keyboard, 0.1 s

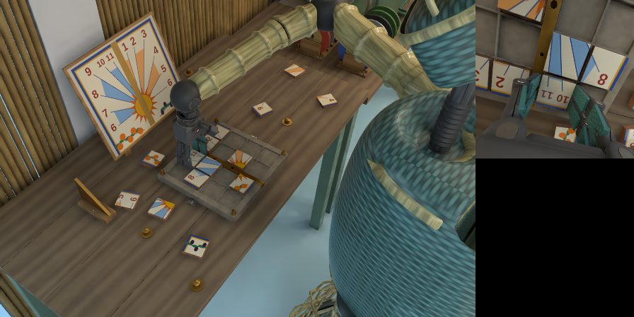R -135 1053 971, 0 100 0, -57 0 -82, 61. Base. Camera 1095, 0 74 67, 100 0 0

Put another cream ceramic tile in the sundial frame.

> a1 r6 s1
